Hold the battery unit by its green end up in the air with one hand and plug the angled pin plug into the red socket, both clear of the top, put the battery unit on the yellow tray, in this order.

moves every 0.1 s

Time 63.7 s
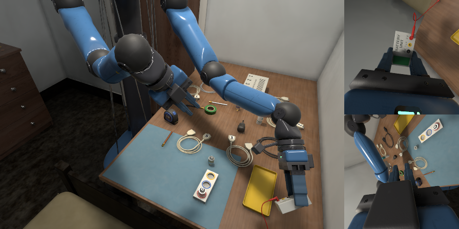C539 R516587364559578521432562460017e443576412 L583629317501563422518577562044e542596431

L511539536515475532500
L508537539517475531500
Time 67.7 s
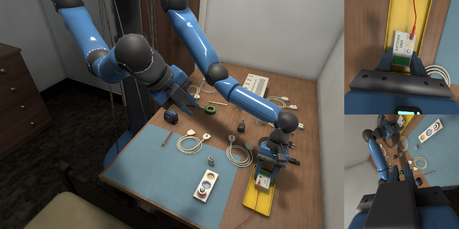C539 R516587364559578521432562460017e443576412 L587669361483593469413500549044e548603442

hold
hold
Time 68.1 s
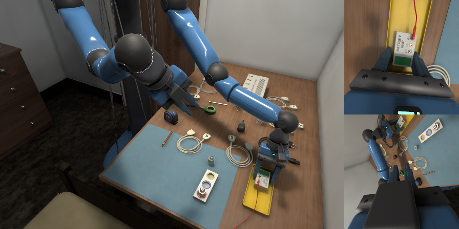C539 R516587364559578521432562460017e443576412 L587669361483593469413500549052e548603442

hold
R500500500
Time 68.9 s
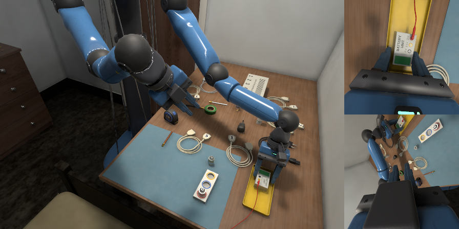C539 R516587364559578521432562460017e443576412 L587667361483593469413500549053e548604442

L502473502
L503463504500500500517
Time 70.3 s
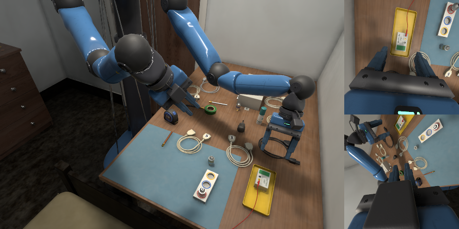C539 R516587364559578521432562460017e443576412 L589637366483593469413500549070e550603443

hold
hold
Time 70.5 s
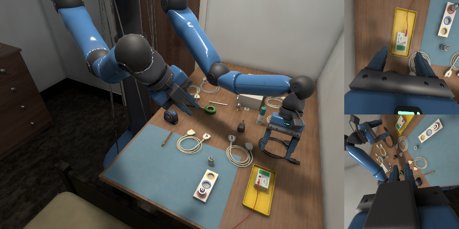C539 R516587364559578521432562460017e443576412 L589637366483593469413500549070e550603443

hold
hold
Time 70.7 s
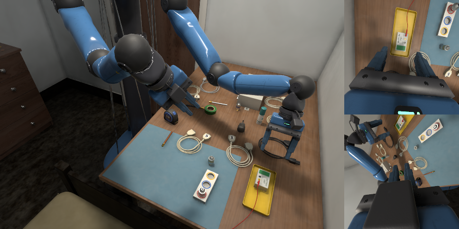C539 R516587364559578521432562460017e443576412 L589637366483593469413500549070e550603443

hold
hold
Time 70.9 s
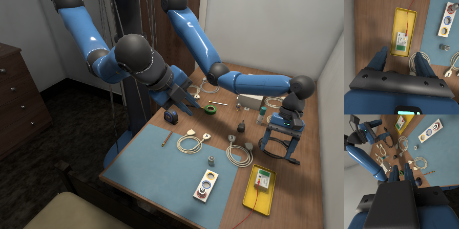C539 R516587364559578521432562460017e443576412 L589637366483593469413500549070e550603443

done
